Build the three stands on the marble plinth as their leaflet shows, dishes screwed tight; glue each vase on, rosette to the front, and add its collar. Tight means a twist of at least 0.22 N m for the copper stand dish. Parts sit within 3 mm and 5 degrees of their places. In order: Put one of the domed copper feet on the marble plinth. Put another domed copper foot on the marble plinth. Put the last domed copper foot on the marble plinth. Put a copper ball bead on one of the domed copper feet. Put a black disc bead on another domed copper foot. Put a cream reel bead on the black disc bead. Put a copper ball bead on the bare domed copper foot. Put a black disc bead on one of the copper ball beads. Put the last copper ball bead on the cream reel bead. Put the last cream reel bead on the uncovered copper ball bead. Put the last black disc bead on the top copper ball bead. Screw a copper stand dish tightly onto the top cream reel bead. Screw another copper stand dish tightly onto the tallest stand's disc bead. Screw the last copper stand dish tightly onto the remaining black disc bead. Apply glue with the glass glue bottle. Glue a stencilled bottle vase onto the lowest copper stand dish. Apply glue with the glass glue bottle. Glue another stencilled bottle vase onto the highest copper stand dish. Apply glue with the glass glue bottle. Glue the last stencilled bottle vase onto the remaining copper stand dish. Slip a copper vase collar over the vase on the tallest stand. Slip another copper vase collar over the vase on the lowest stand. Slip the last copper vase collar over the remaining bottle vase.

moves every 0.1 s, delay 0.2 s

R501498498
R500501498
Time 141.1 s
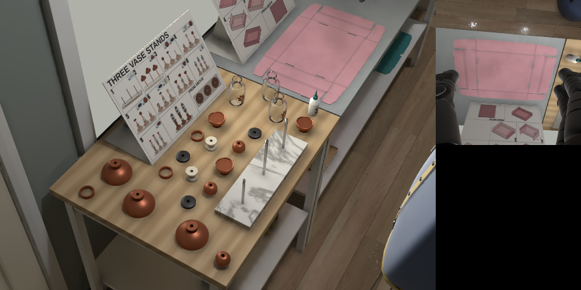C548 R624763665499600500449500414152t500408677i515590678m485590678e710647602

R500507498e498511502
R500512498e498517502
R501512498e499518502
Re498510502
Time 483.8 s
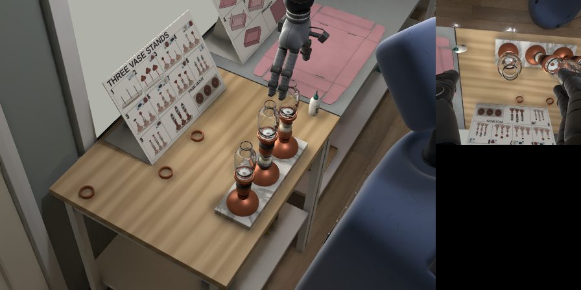C548 R553768560501600498449498414148t500414677i515584679m485584679e656654569

R461525533t500507499i500489499m500490499e462511511
R456531534501500501500t500506500i500489500m500489500e456514511
R455535531t500506500i500488500m500488500e454517510
R455539523t500507500i500487500m500488500e452520509
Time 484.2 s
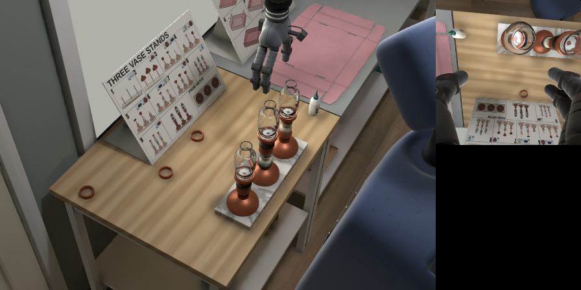C548 R538778573502600497449498414121t500425676i515569678m485570678e639658573

R455543516502500502500t500508500i500488500m500488500e451524508
R455547508t500508500i500488500m500488500e450528507
R456549502t500509500i500488498m500488500
R458550496t500509500i500488493m500488494
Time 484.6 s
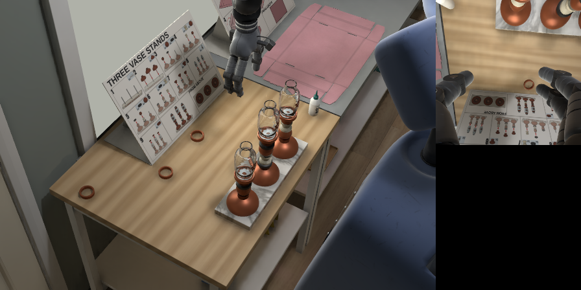C548 R519797582501600497449498414097t500434677i515554678m485555678e617666576

R459551493t500510500i500488488m500488489
R460552489t500510500i500491488m500488484e454536499
R461552486t500510499m500496493e453536496
R464549486t500512491i500497494m500497494e458536495
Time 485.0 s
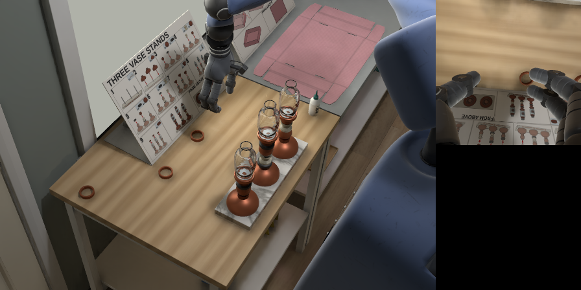C548 R501819580501600497449498414068t500446677i515538666m485538667e597680577

R468545487t500512486m500499497e465536495
R477536490501500502500t500510488i500500499m500500499e473529495
R487526494t500505499i500498498m500498498
R495512497t500496504i500500499m500500499
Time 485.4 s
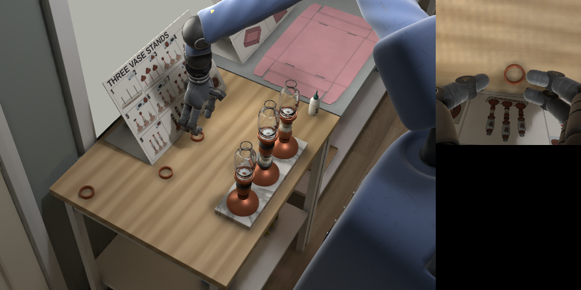C548 R488838575501600498449498414050t500462664i515535661m485535661e581693574

R499504497t500500499
R499498498t500502495m500500499
Rt500504496i500498500m500498499
Rt500501496i500500501m500501500
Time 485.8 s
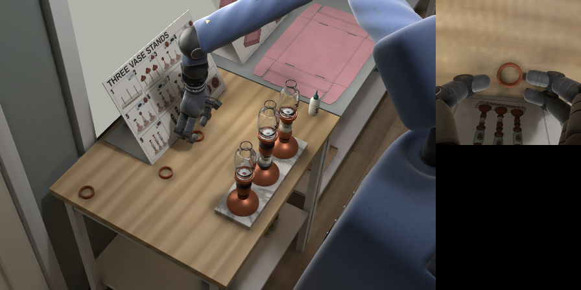C548 R487842575500600498449498414049t500463663i515534660m485534660e579696574

Rm500501501
R501499499
R501499500i500501500
hold
hold
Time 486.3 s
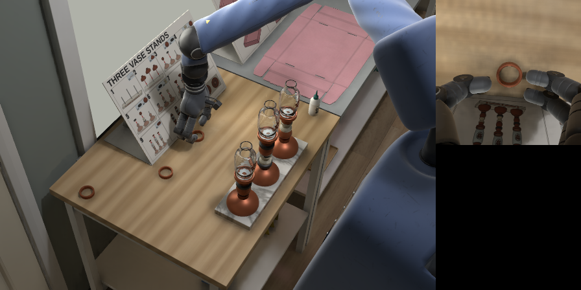C548 R487842575499600498449498414048t500464659i515534661m485535661e580696574

hold
R501506497
R502514496
R502515496
R500510498
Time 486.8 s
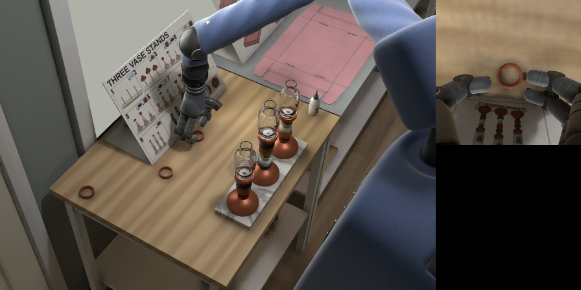C548 R487844575500600498449498414048t500464659i515535661m485535661e580697574

R500505499
hold
hold
Rt500504500i500495500m500495500
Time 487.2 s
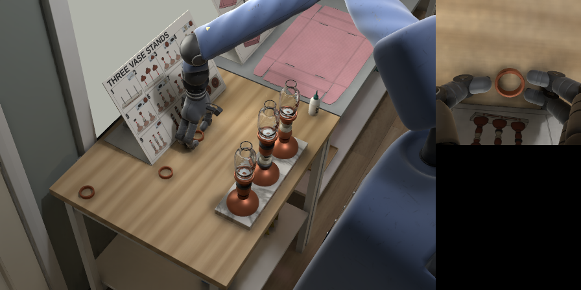C548 R488848574499600499449498414048t500464659i515535661m485535660e579700574

hold
Rm500495500
Rt500506500i500494500m500495500
Rm500495500
Rt500499500i500499500m500499500
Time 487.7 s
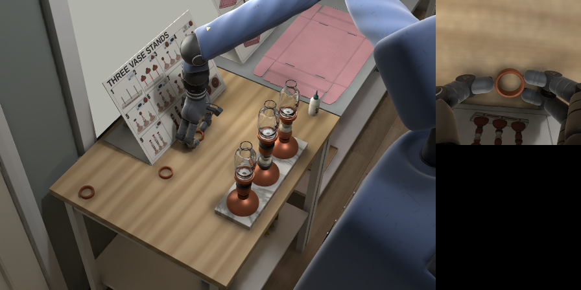C548 R488848575499600499449498414040t500468659i515531660m485530660e579700574

Rt500501499i500498499m500498499
Rt500504498i500496498m500497498
Rt500506498i500495498m500496498
Rt500506498
R500493498t500506498i500495498m500495499
R501483497
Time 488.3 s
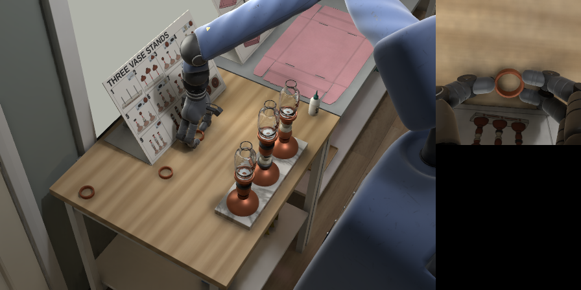C548 R488848575500600499449499414035t500470658i515528660m485528660e579700574

R506470492t500506498e510481502
R516460485e517473503
R523452479
R527448475
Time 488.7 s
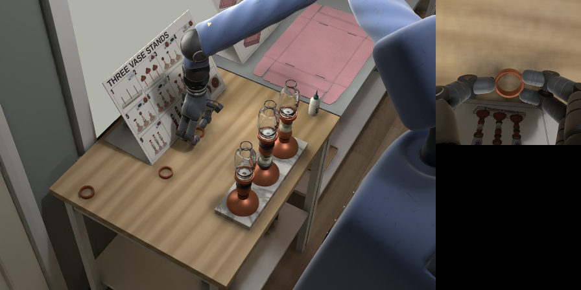C548 R489840573499600499449498414035t500470658i515528660m485527660e584692575

R528446474500500499500
R528447473e528466500
R527447473e527465498
R527446473e530468498
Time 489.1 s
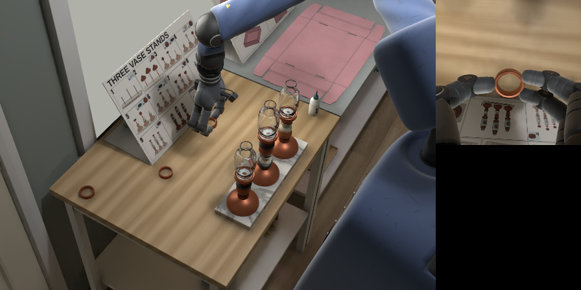C548 R500819563498600500449499414035t500470658i515528660m485527660e597678576

R528446473e531471497
R528446473e531472496
R529446474e531471494
R528446473e530470492
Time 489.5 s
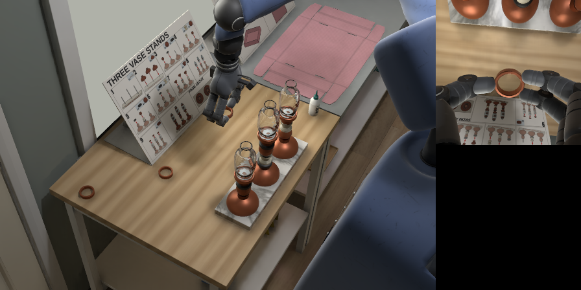C548 R512797552498600500449499414035t500470658i515528660m485527660e611664575

R527448474e529472491
R525453475e528476492
R521463478e524482494
R516477483
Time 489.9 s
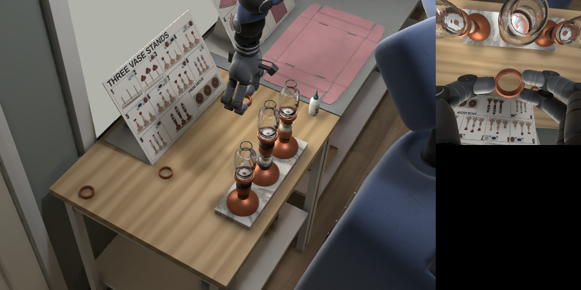C548 R523775541498600500449499414035t500470658i515528660m485527660e624652571

R510489490
R504497495
hold
hold
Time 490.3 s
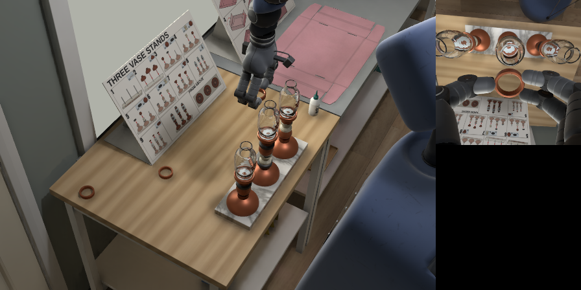C548 R530767536499600499449499414035t500470658i515528660m485527660e628649570

hold
hold
hold
R500498497
hold
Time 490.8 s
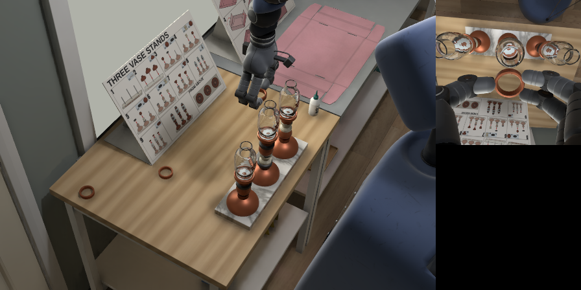C548 R530767536500600499449499414035t500470658i515528660m485527660e628649570

hold
hold
R505500496
R514501491501500500500
R519502488
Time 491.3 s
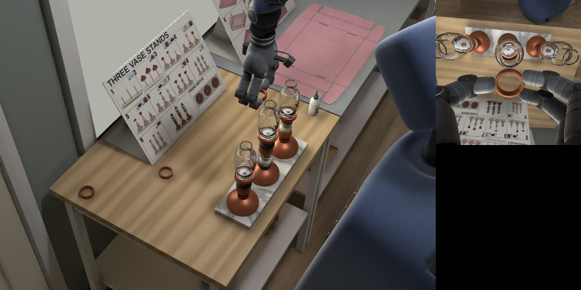C548 R530767535500600499449499414035t500470658i515528660m485527660e628649570

R517502488501500500500
R511503491501500500500
R504504495
R501506497
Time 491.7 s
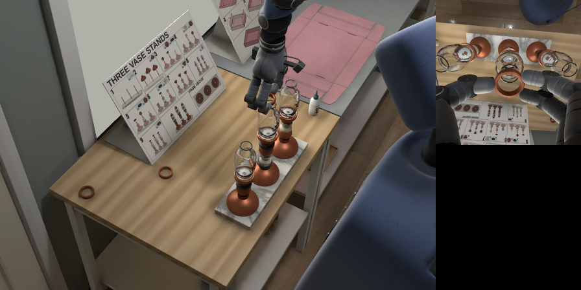C548 R536768532499600500449500414035t500470658i515528660m485527660e632650570

R500506498
R500508499
R500512499
R500514498
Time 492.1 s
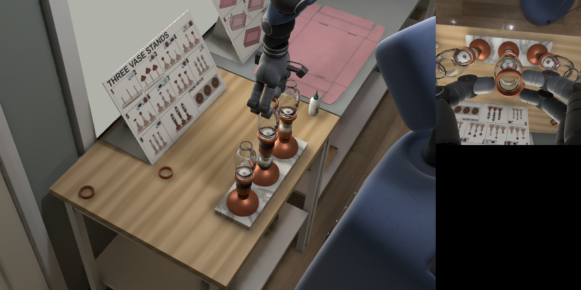C548 R537771531499600500449500414035t500470658i515528660m485527660e632651571

R500512498
R500507498
hold
hold
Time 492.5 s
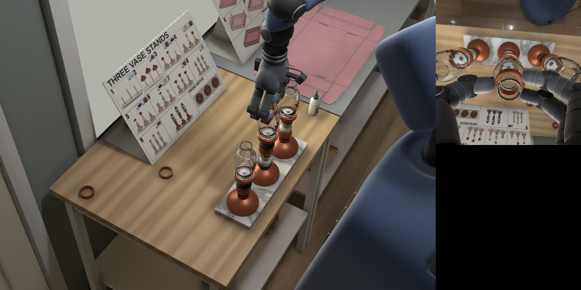C548 R537777531500600500449500414035t500470658i515528659m485527659e630655572

Rt500503499i500497499m500498499
Rt500500501i500499500m500499500
R500499499t500499500i500502500m500501500
R499497498t500497500i500503500m500503500
R496489498t500496500i500504500m500504500
R490483497t500495500i500505500m500506500
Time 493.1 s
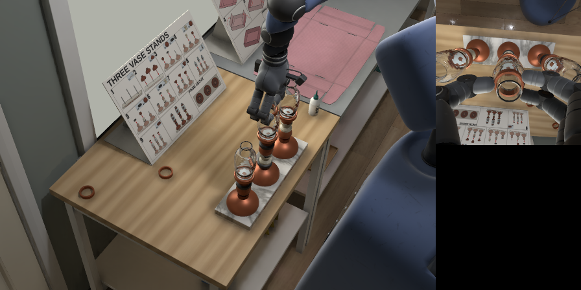C548 R537777531500600500449500414037t500468659i515529660m485528660e630655572

R473494495t500497500m500505501e477495498
R457512494i500503501e455504500
R446525494e443513501
R443531493e443519501
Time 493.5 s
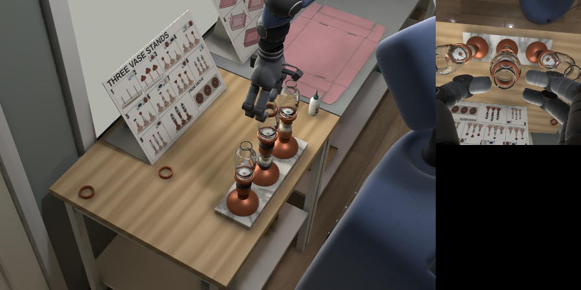C548 R530774530499600500449500414047t500464657i515534660m485534660e619653571

R445530493e444519498
R446528493e446520496
R446528492500500502500e448522494
R446529492e449524492
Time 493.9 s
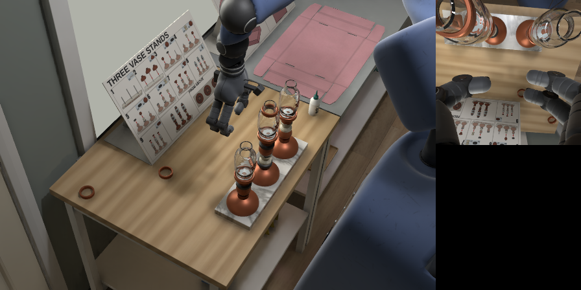C548 R507787528501600500449500414048t500463659i515535660m485534660e594660570

R445529493e450525490
R444530493e449526487
R445530493e451527485
R445529493e452528483
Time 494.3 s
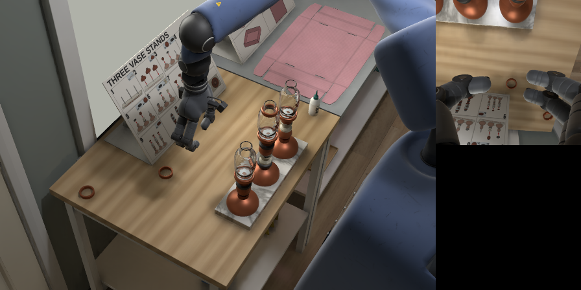C548 R484799526500600499449500414048t500463659i515535660m485534660e571669565

R445529493e452529480
R445529494e453527477
R445529493
R445529493
